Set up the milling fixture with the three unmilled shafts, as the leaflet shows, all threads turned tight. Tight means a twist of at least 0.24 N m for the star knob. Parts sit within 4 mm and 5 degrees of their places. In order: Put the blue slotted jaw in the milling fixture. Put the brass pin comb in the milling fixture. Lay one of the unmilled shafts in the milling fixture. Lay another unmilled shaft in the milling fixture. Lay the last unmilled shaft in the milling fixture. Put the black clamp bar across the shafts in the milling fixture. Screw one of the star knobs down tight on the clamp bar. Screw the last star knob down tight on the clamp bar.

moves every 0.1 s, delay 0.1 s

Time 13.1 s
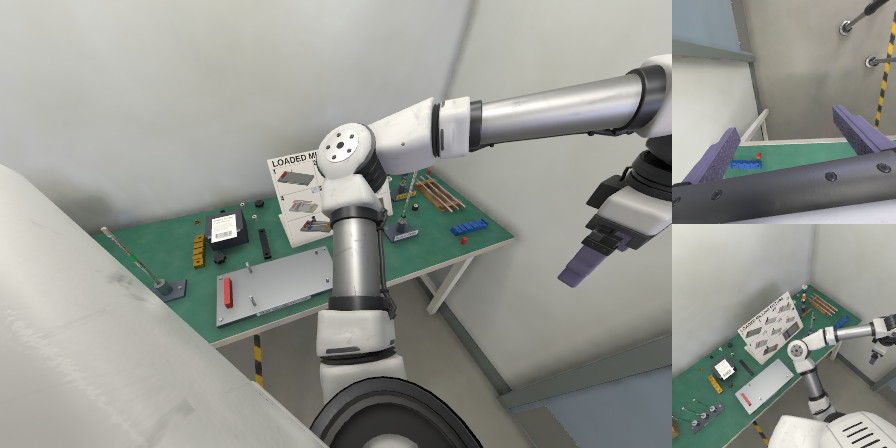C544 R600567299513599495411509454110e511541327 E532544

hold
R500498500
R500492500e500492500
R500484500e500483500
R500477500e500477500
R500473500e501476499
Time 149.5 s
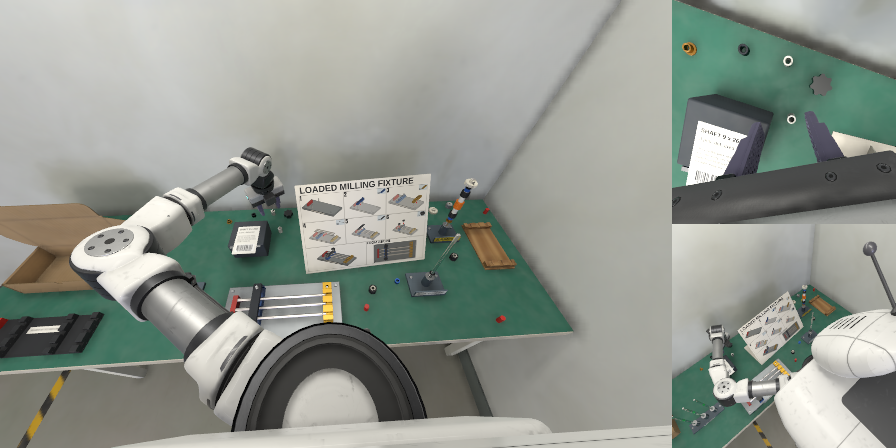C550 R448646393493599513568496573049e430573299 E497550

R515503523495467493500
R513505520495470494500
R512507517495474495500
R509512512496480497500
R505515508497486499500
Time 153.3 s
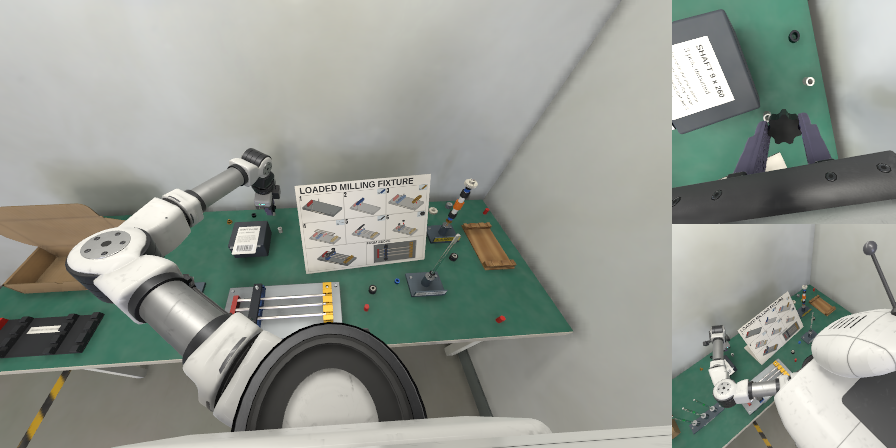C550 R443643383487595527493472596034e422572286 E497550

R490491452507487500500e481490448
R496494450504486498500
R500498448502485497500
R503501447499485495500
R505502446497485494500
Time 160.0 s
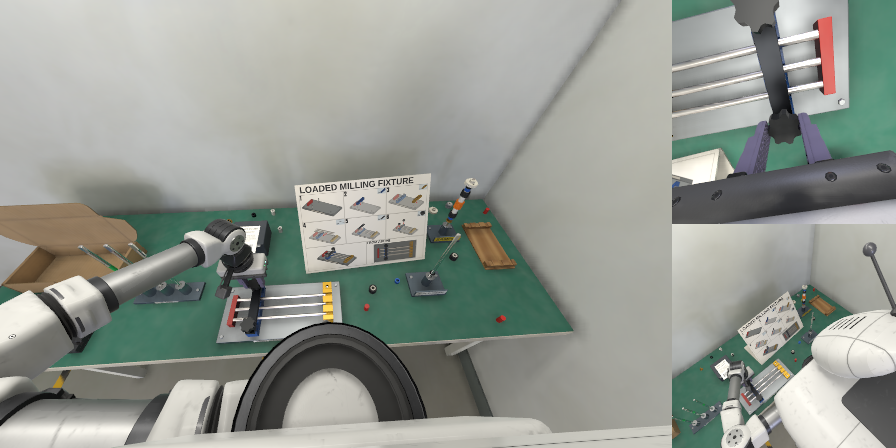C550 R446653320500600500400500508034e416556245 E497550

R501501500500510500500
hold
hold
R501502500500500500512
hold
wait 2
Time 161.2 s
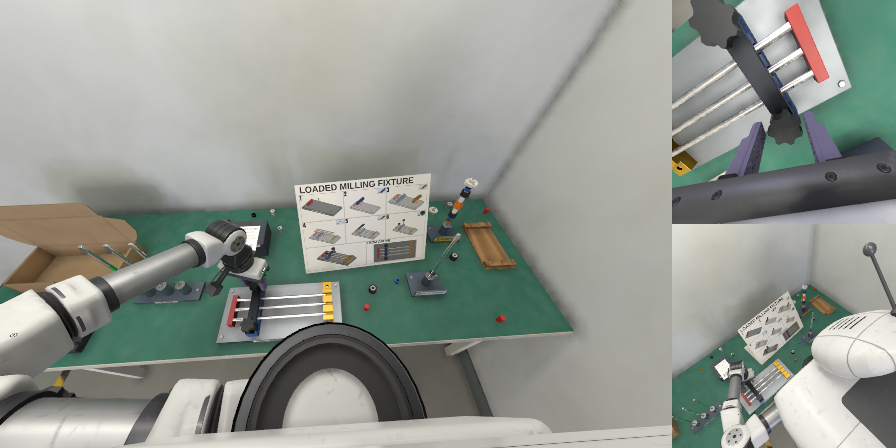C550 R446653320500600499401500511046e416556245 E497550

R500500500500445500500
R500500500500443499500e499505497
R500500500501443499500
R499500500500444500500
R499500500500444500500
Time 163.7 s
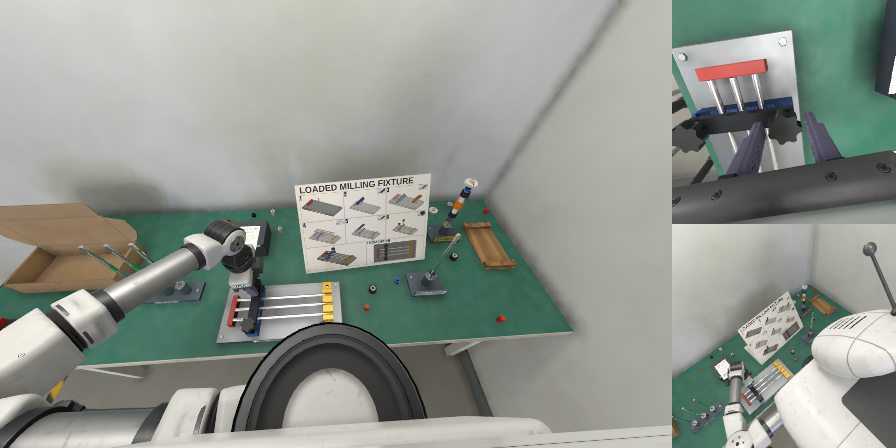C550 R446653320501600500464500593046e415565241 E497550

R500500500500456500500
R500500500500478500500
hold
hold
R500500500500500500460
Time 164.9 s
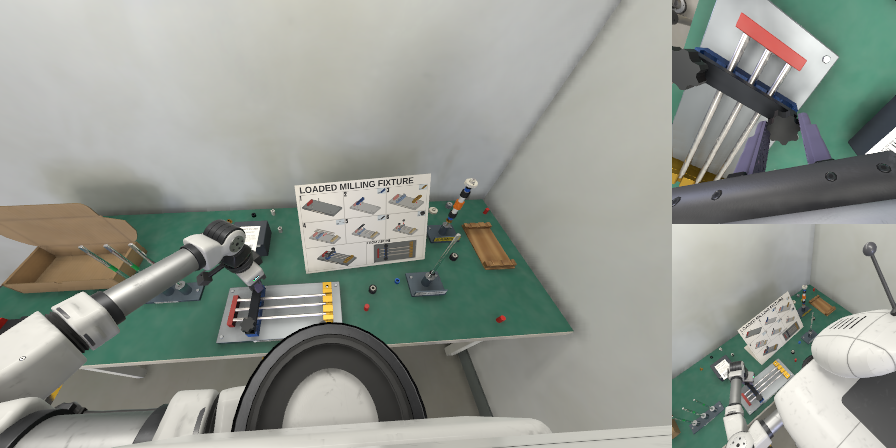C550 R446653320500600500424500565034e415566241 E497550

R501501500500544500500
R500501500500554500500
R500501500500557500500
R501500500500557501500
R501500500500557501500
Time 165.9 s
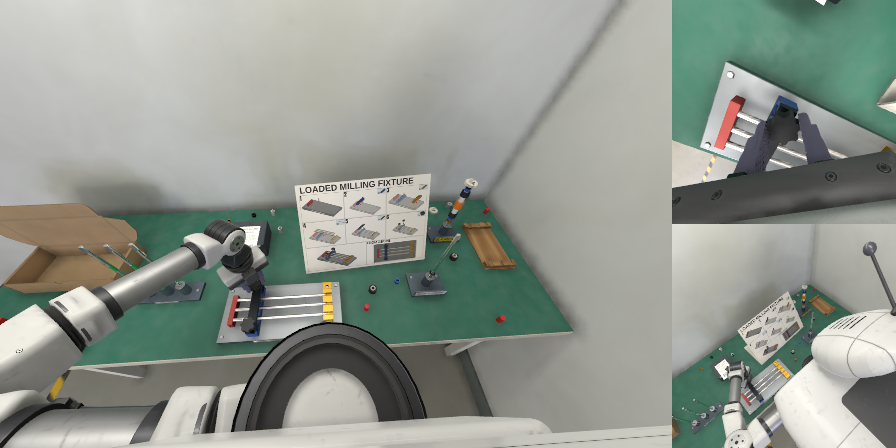C550 R446654320500600500585500553034e415562242 E497550

R501501500500557500500
R501501500501557500500
R501501500501557500500
R501501500500557500500
R501501500500556500500
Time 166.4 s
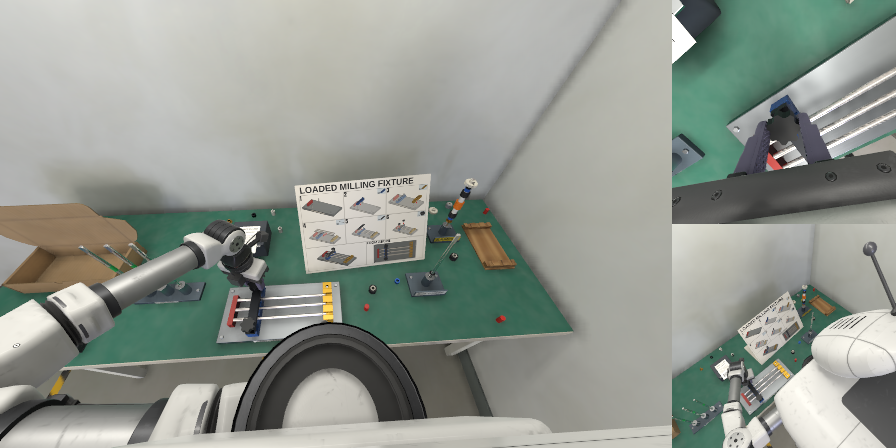C550 R446654320500600500588500453034e415559243 E497550

R501501500501556500500
R501500500501557500500e501500501
R501500500501557500500
R501500500501557500500
R501500500501557500500
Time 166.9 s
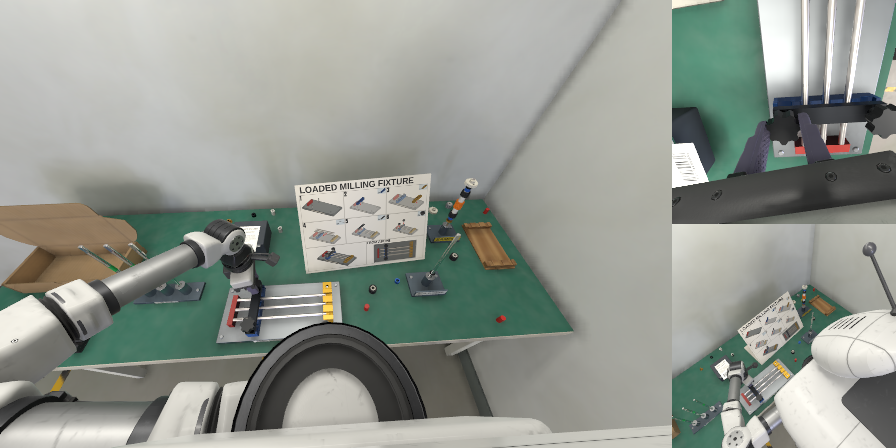C550 R446653320500600499493499400034e416558244 E497550

R501500500501556500500
R501501500501556500500
R501501500501557500500
R501501500501557500500
R501501500501557500500e500501499
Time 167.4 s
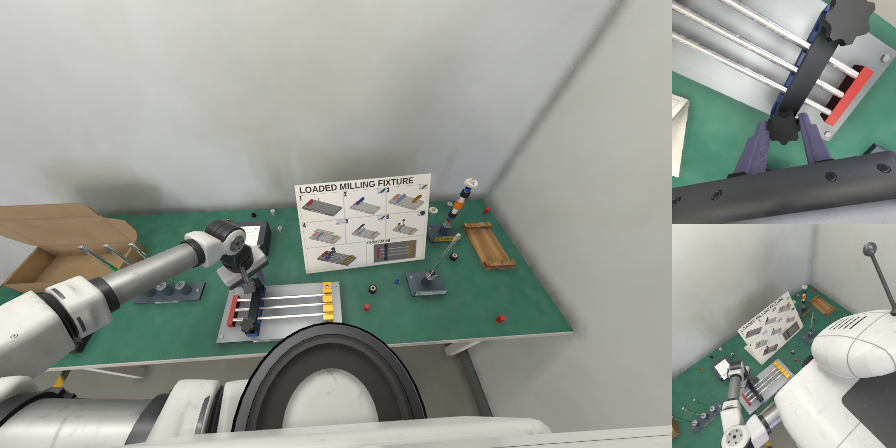C550 R446654320500600499415500447034e416556245 E497550

R501501500500557500500
R501501500500553500500
R501501500500533500500
R501500500500512500500
hold
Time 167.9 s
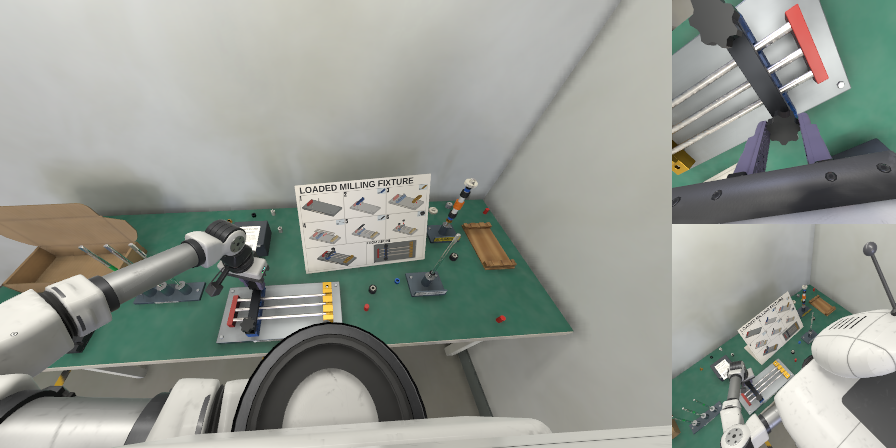C550 R446654320500600499403500525034e416556245 E497550

hold
R501500500500500500512
hold
hold
hold
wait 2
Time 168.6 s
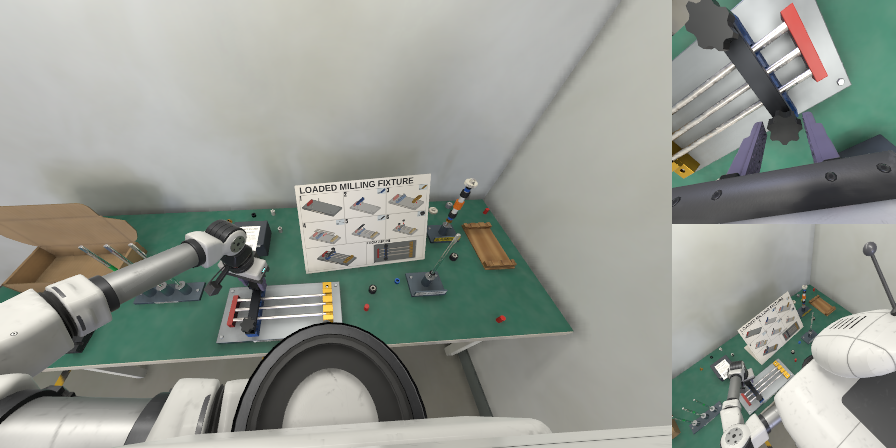C550 R446654320500600499403500526046e416556245 E497550

R500500500500496500500
R500500500500477500500
R500500500500456500500
R500500500500445499500e499505497
R500500500500444499500
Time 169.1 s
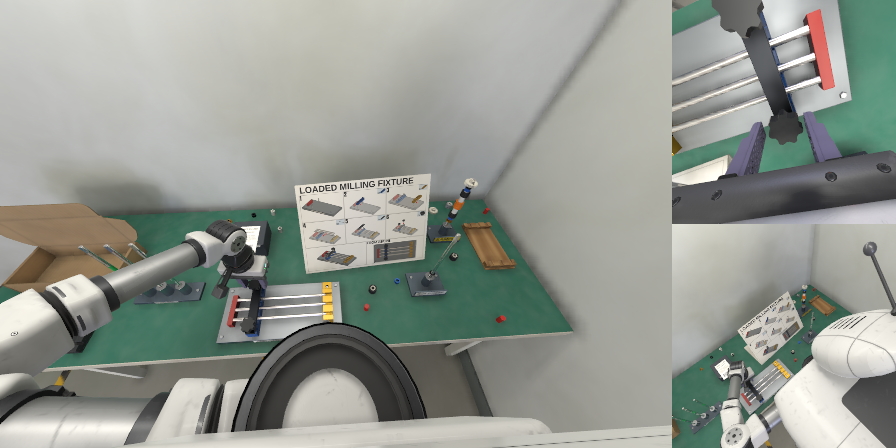C550 R446654320500600499402500483046e416556244 E497550

R499500500500444500500
R499500500500444500500
R500500500500443500500e499505497
R500500500500443500500
R500501500500444500500
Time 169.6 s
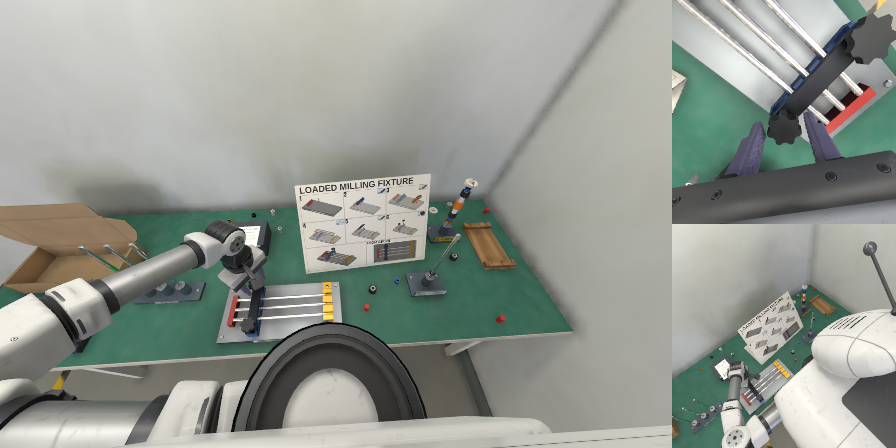C550 R446654320500600500466500406046e416558244 E497550

R500501500500444500500
R500500500500444500500
R500500500500444500500
R500500500500443499500
R500500500500443499500
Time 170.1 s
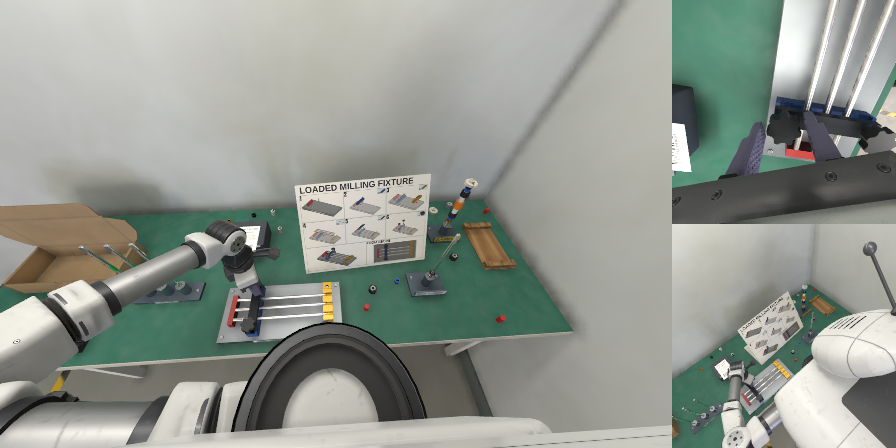C550 R446654320500600500571500430046e415559243 E497550

R500500500500444500500e499505497
R500500500500444500500
R500500500500444500500
R500500500500444500500
R500500500500444500500
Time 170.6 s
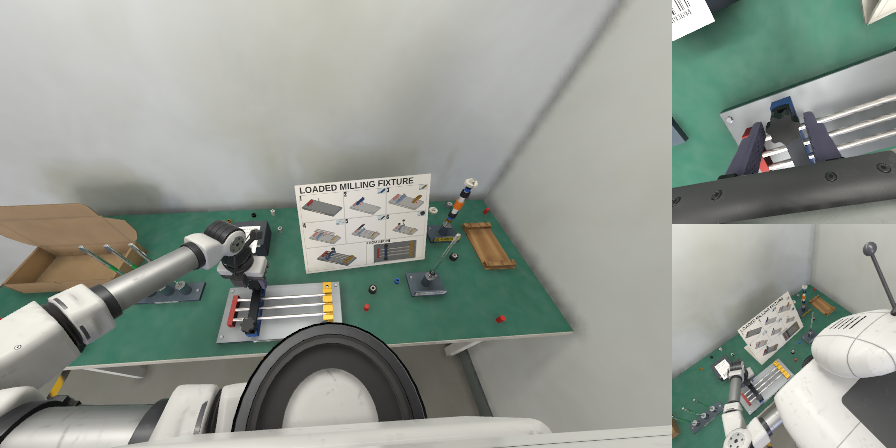C550 R446654320500600500599500516046e415561242 E497550

R500500500500443500500
R500500500500443500500e499507497
R500500500500444500500
R500500500500444500500
R500500500500444500500
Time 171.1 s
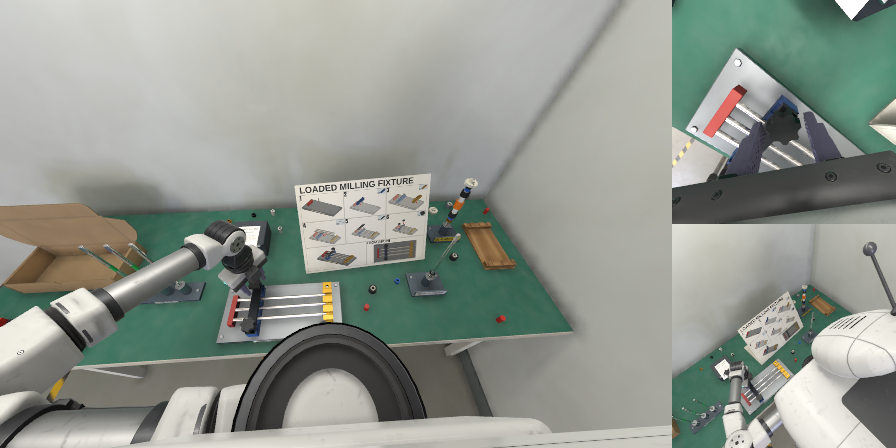C550 R446654320500600500536500593046e415564241 E497550

R500500500500444499500
R500500500500444499500
R500500500500443500500
R500500500500447500500
R500500500500467500500
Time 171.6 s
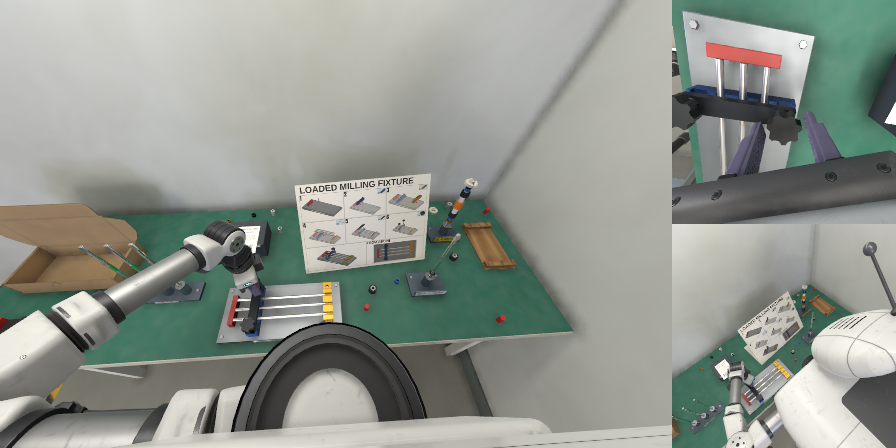C550 R446654320500600500431500573046e415566240 E497550

R500500500500488500500
hold
hold
R500500500500500500460
R500500500500500500460
R500500500500500500460
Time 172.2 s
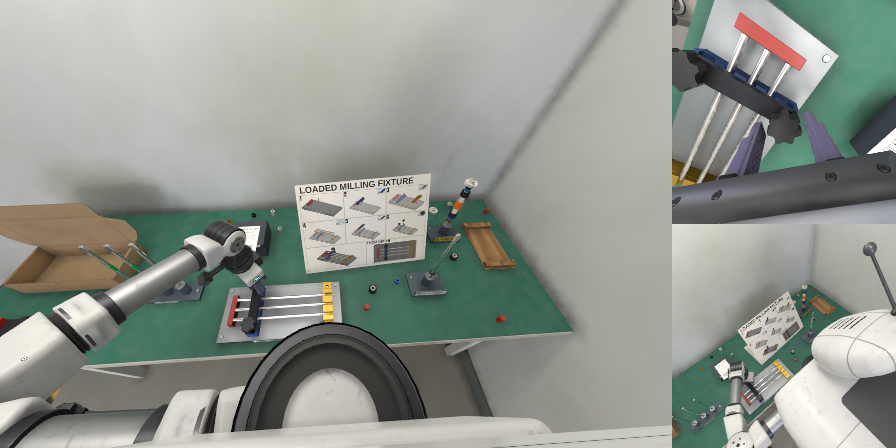C550 R446654320500600500424500565037e415566240 E497550

R500500500500500500460
R500500499500500500490
R500500499500500500490
R500500500499504500490e499503499
R501500500500523500500
R501500500500544500500
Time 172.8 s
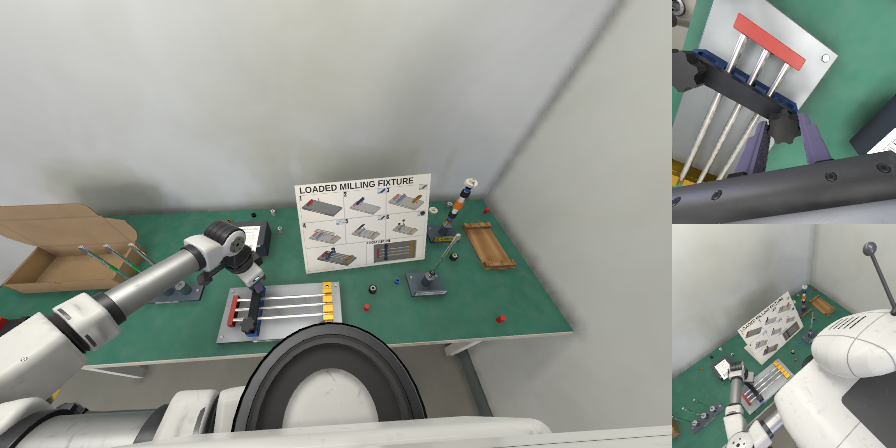C550 R446654320500600500433500575034e415567240 E497550

R500500500500554500500
R500500500500556500500
R500500500500557501500
R500500500500557501500
R500500500500556501500
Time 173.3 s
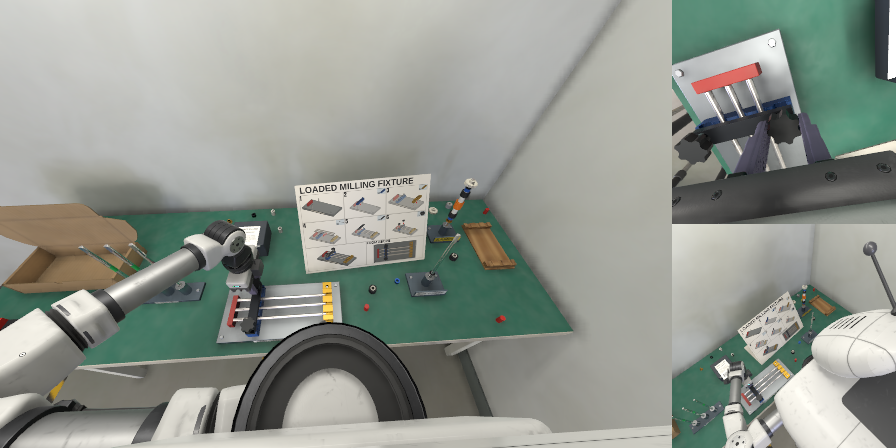C550 R446654320500600500519500598034e415563242 E497550

R500500500500556500500
R500500500500557500500e500498500
R500500500500557501500
R501500500501556501500
R501500500501556500500
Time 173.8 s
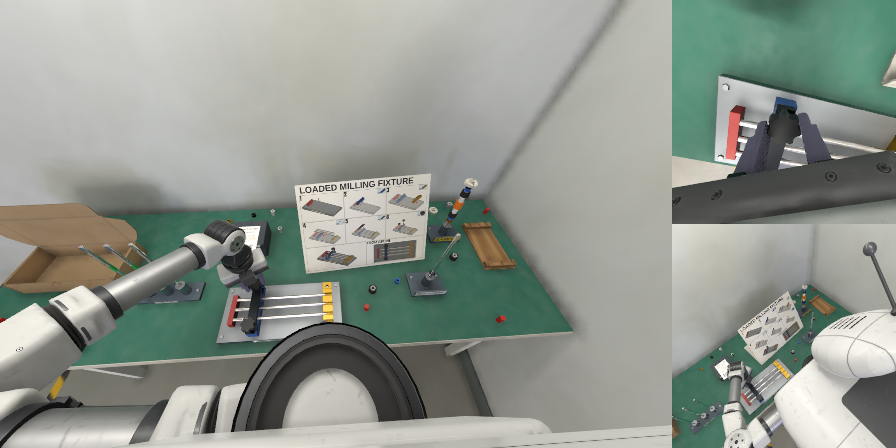C550 R446654320500600500597500523034e415561242 E497550

R501500500500557500500
R501500500500557501500
R501500500500556501500
R501500500500556501500
R501500500501557500500e500500499
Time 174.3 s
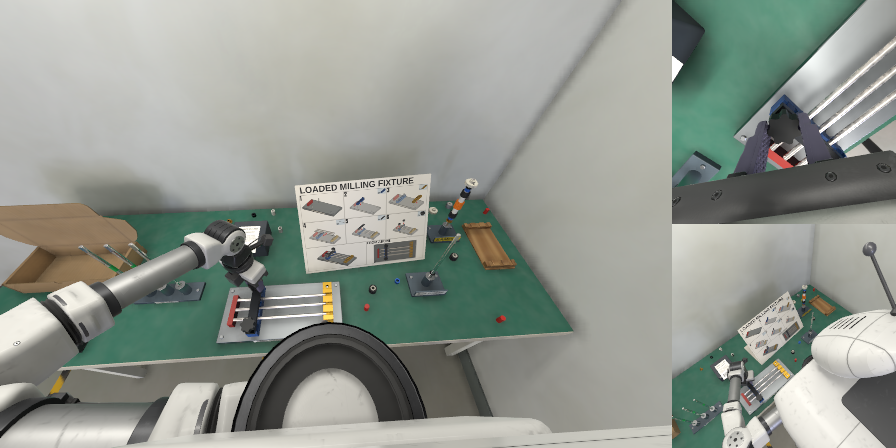C550 R446654320500600499576499435034e416559244 E497550

R501500500501557500500
R501500500501556500500
R501500500501556500500
R501500500501557500500
R501500500501557500500
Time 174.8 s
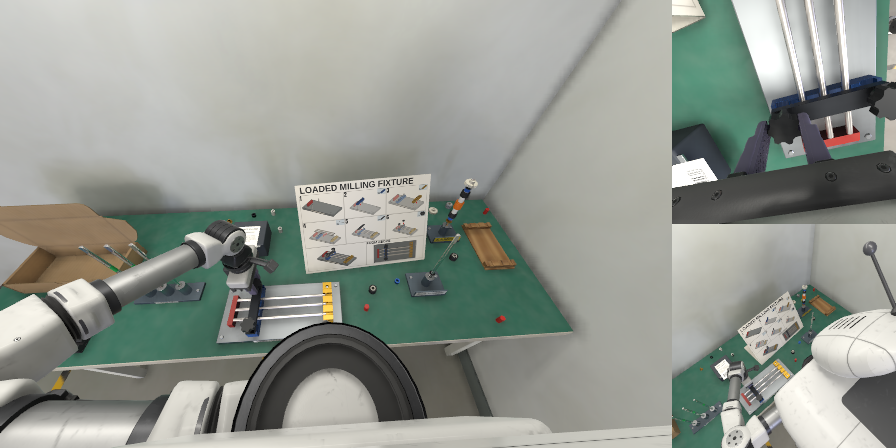C550 R446654320500600499483499402034e416558244 E497550

R501500500501556500500
R501500500501556500500e500501498
R501500500501557500500
R501500500501557500500
R501500500500557500500
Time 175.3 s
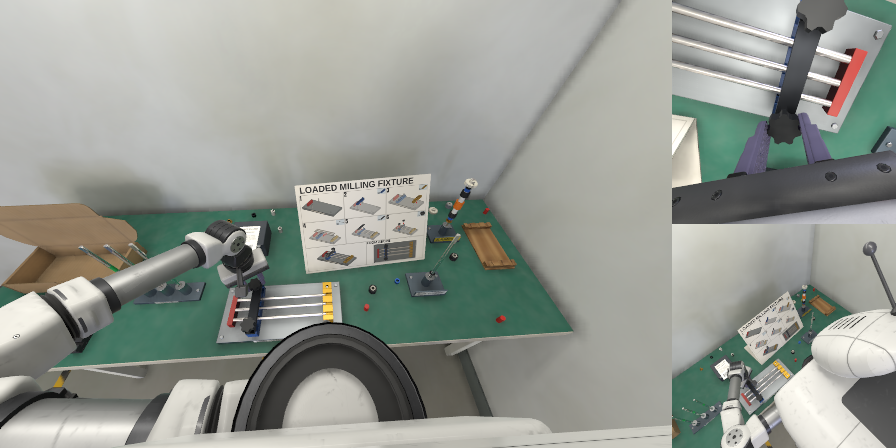C550 R446654320500600500403500476034e416557245 E497550

R501500500500553500500
R501500500500533500500
R501500500500512500500
hold
hold
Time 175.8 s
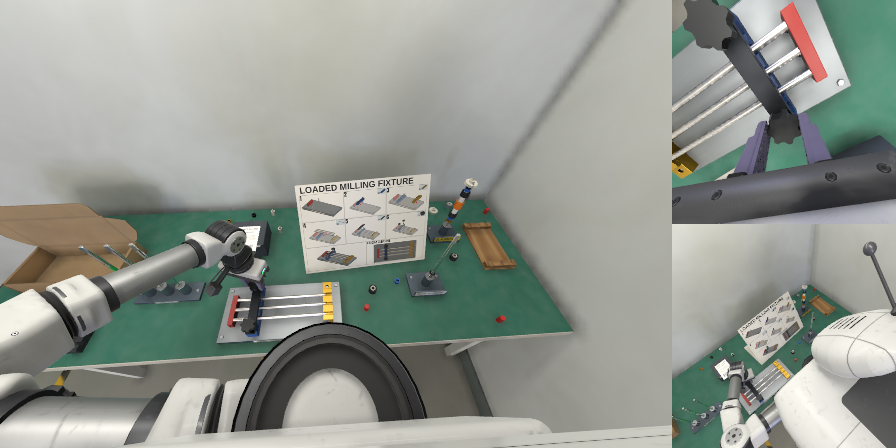C550 R446654320500600500403500526034e416556245 E497550

R501500500500500500512
hold
hold
hold
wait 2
R499500500500496500500
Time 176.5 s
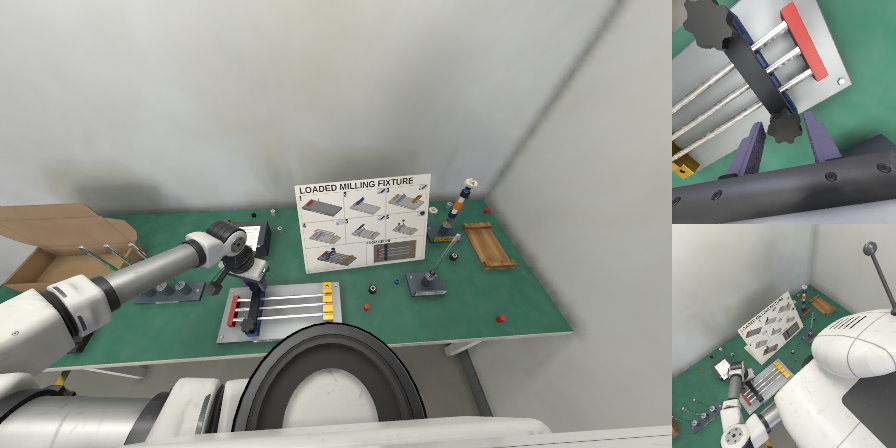C550 R446654320500600500403500526046e416556245 E497550

R499500500500476500500
R500500500500455500500
R500500500500446500500e499505498
R500500500500444499500
R500500500500444499500
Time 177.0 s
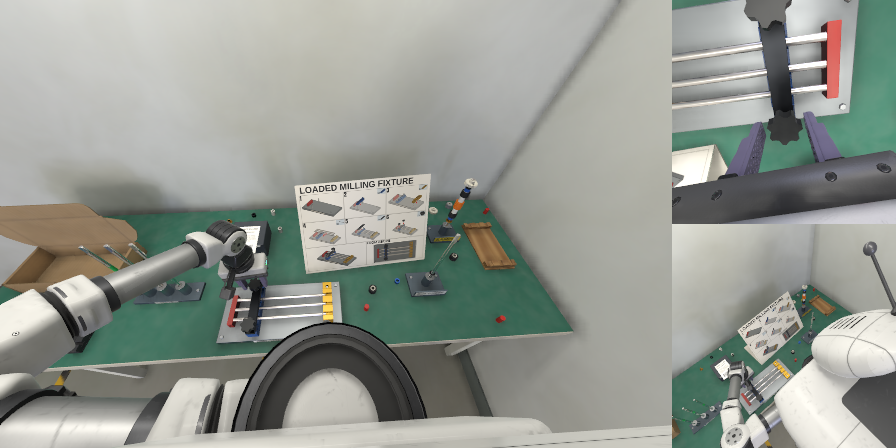C550 R446654320500600500412500453046e416557244 E497550

R500500500500444500500
R500500500500444500500
R500500500500443500500
R500500500500443500500
R500500500500444500500e499506498
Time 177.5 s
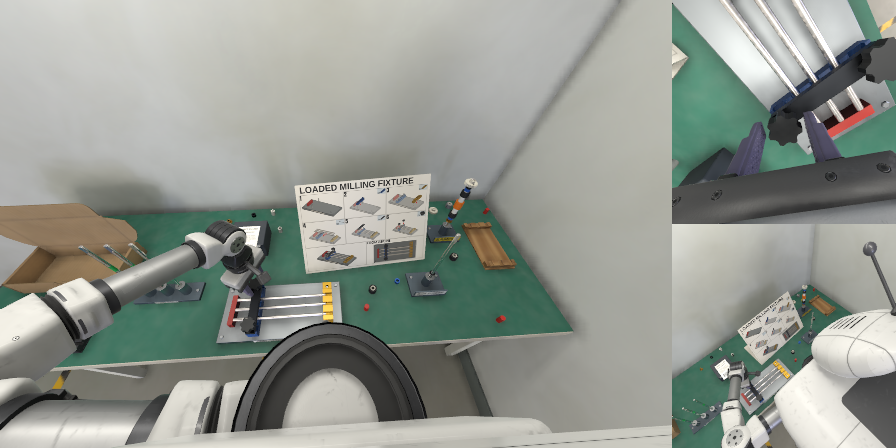C550 R446654320500600500496500400046e416558244 E497550

R500500500500444499500
R500500499500444499500
R500500499500444500500
R500500500500443500500
R500500500500443500500
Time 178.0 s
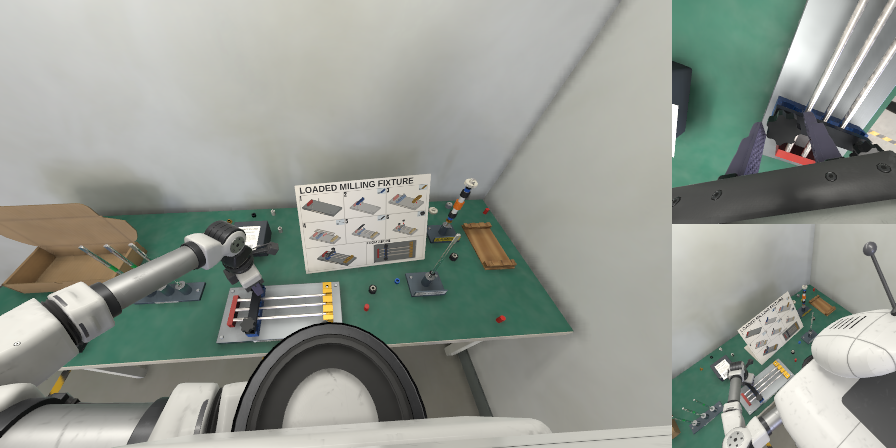C550 R446654320500600500578500437046e415560243 E497550

R500500500500444500500
R500500500500444500500
R500500500500444500500e499507497
R500500500500444500500
R500500500500444500500
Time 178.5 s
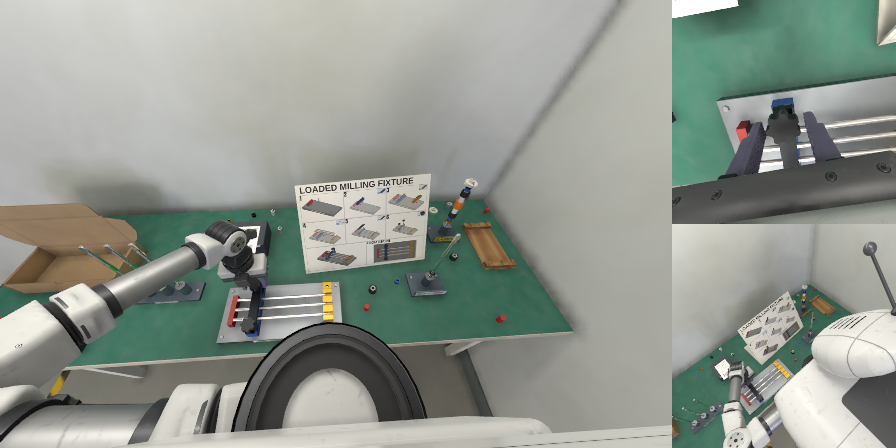C550 R446654320500600500593500536046e415562242 E497550

R500500500500443500500
R500500500500443500500
R500500500500444500500
R500500500500444500500
R500500500500444499500
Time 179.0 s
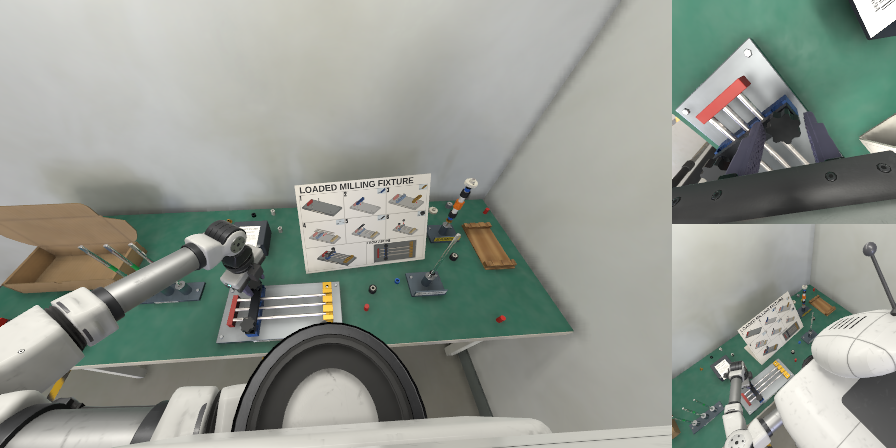C550 R446654320500600500506500600046e415564242 E497550

R500500500500444499500e499508495
R500500500500444500500
R500500500500447500500
R500500500500466500500
hold
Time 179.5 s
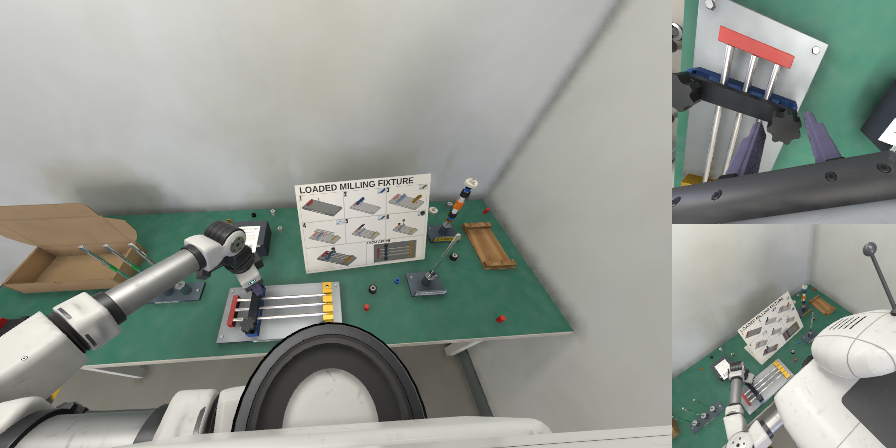C550 R446654320500600500425500566046e415567240 E497550

hold
hold
R500500500500500500460
R500500500500500500460
R500500500500500500460
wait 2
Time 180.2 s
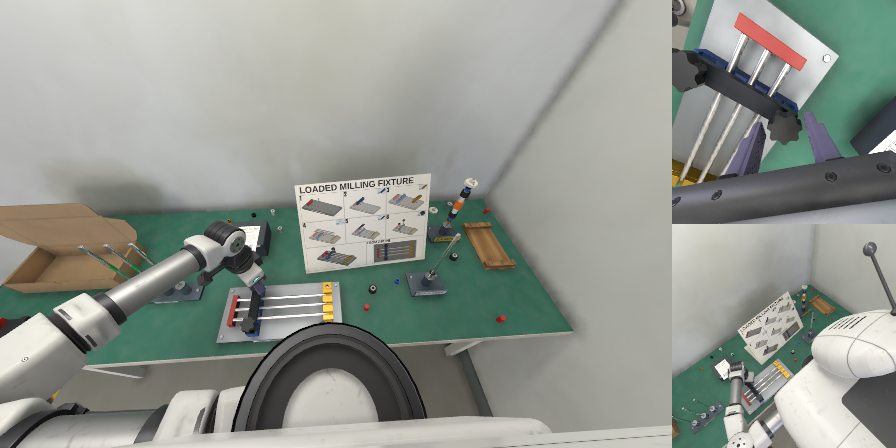C550 R446654320500600500424500565036e415567240 E497550

R500500500500500500464
hold
hold
R501500500500513500500
R501500500500535500500
R501500500500550500500
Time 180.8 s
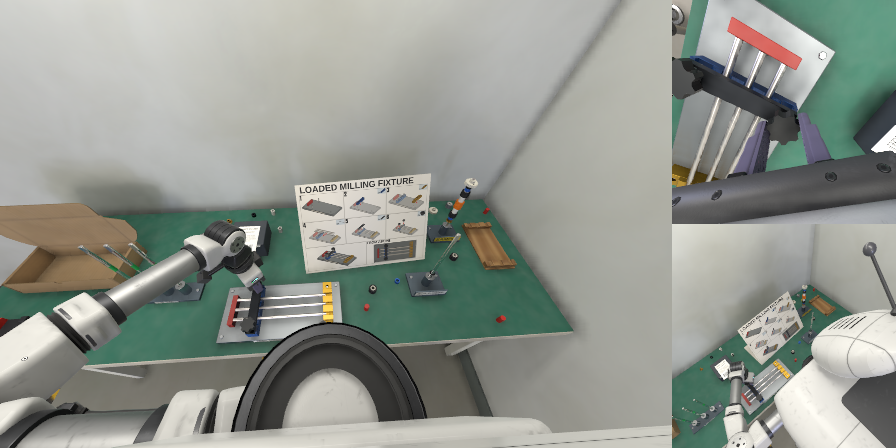C550 R446654320500600500441500581034e415566241 E497550

R501500500500555500500
R501500500500556501500
R501500500500557501500e500497502
R501500500500557500500
R501500500500557500500
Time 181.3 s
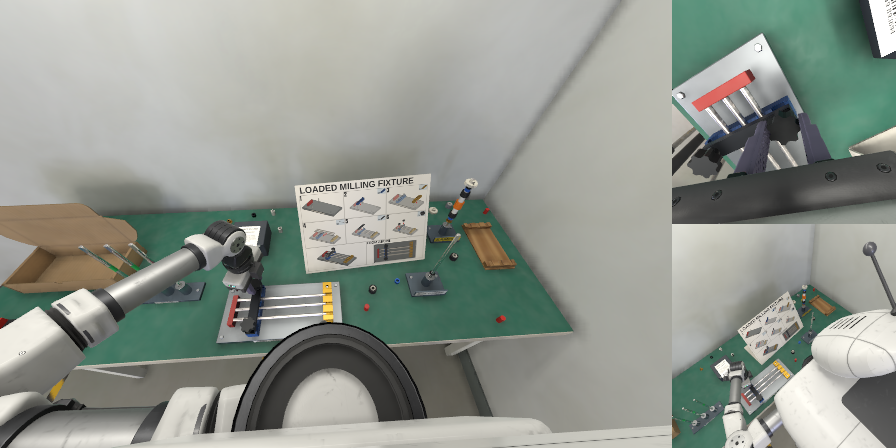C550 R446654320500600500539500592034e415564242 E497550

R501500500500557500500
R501500500500557500500
R501500500500557500500
R501500500500557501500
R501500500500557501500
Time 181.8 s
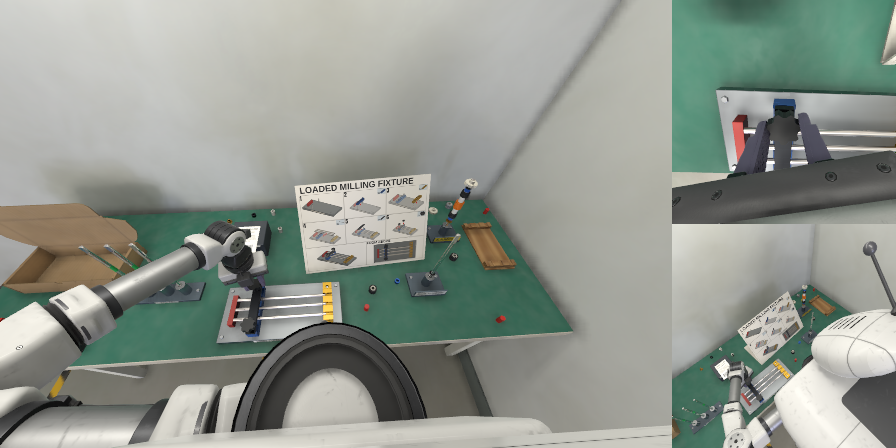C550 R446654320500600500599500513034e415561243 E497550

R501500500500556501500e500499501
R501500500500557501500
R501500500500557500500
R501500500501549500500
R501500500501534500500
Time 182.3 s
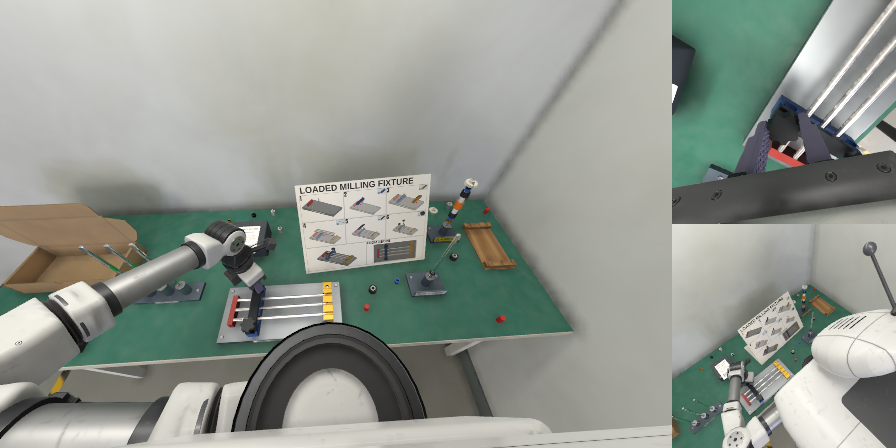C550 R446654320500600499565499424034e415559243 E497550

R501500500501523500500
R501500500501520500500
R501500500501520500500
R501500500501520500500
R501500500501519500500
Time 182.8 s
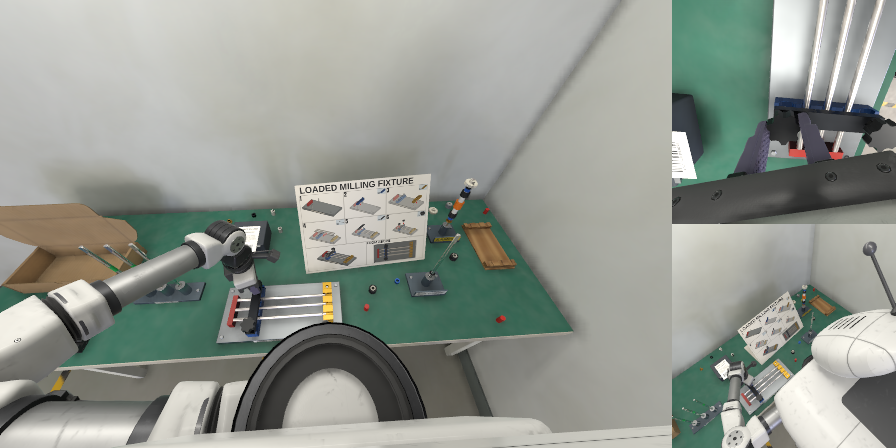C550 R446654320500600499532499405034e416558244 E497550

R501500500501519500500
R501500500501520500500
R501500500501520500500
R501500500501519500500
R501500500501519500500
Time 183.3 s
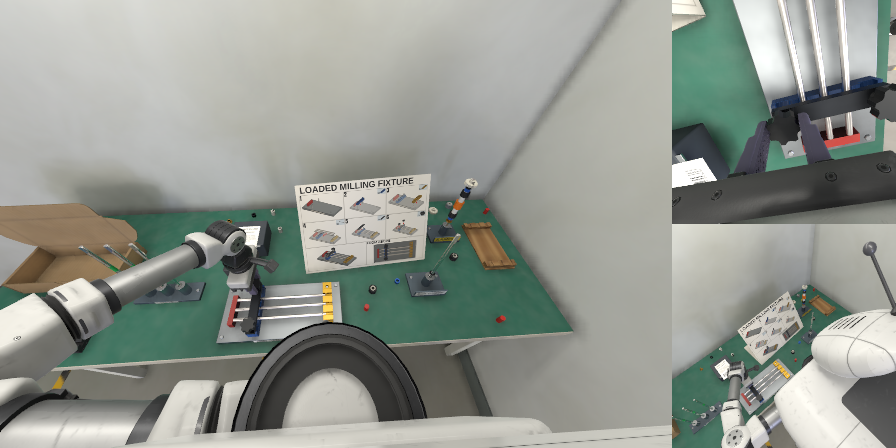C550 R446654320500600499498499400034e416558244 E497550

R501500500501520500500
R501500500501520500500
R501500500501520500500
R501500500501520500500
R501500500500520500500e499504498
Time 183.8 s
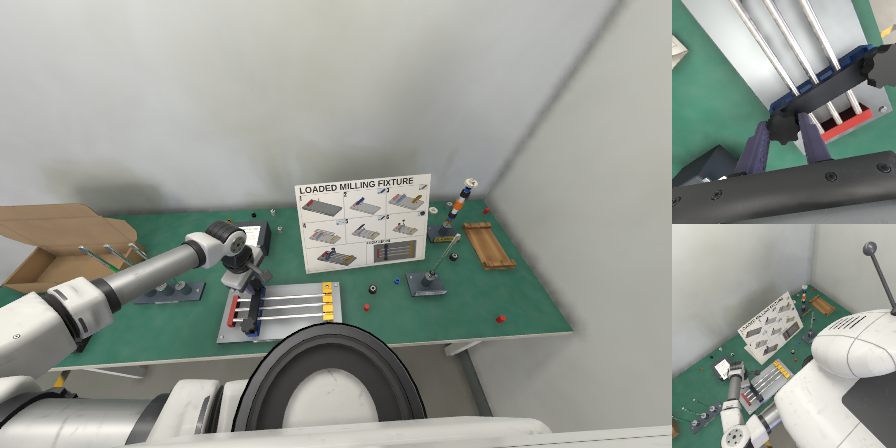C550 R446654320500600499464499407034e416557245 E497550

R501500500500520500500
R501500500500519500500
R501500500500520500500
R501500500500520500500
R501500500500520500500
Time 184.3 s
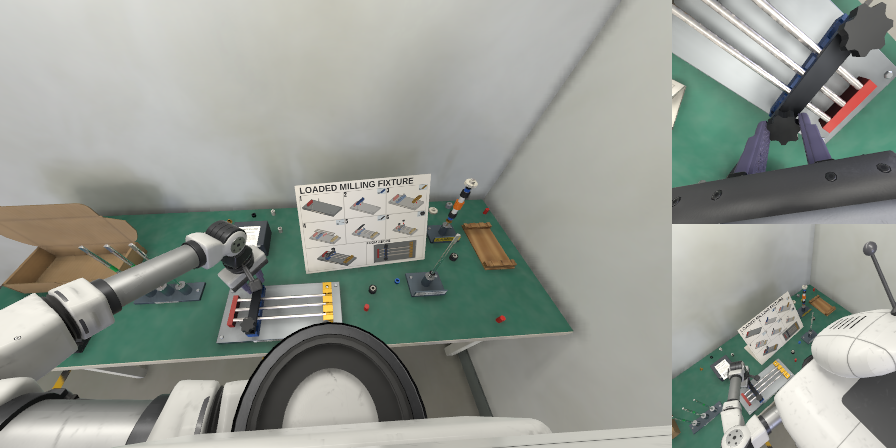C550 R446654320500600500435499424034e416558244 E497550

R501500500500520500500
R501500500500520499500
R501500500500520499500
R501500500500520500500
R500500500500494500500
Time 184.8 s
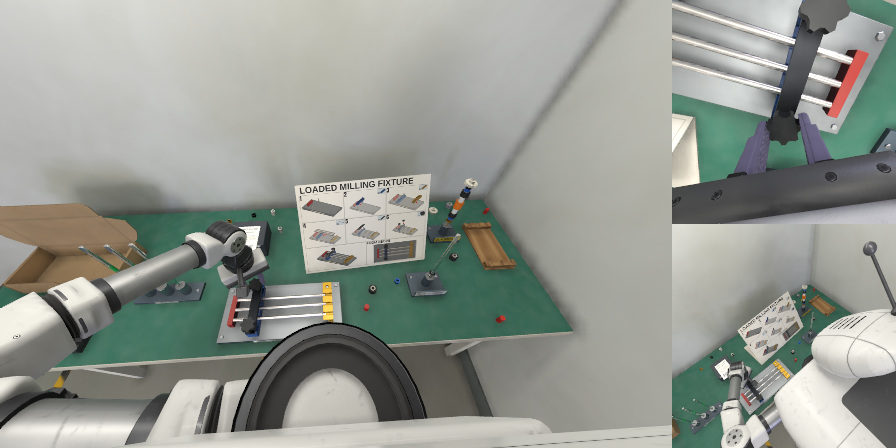C550 R446654320500600500413500451034e416557245 E497550

hold
R500500500500492500500
hold
hold
R500500500500499500518
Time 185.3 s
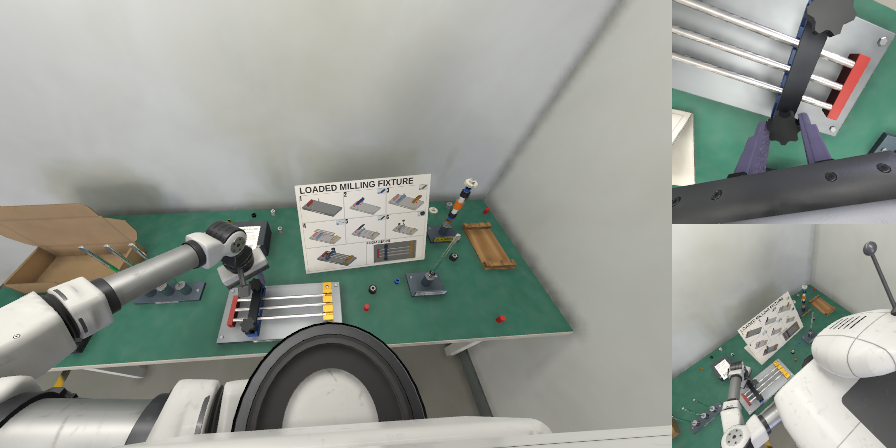C550 R446654320500600500419500441034e416557245 E497550

hold
hold
hold
hold
hold
R500496500
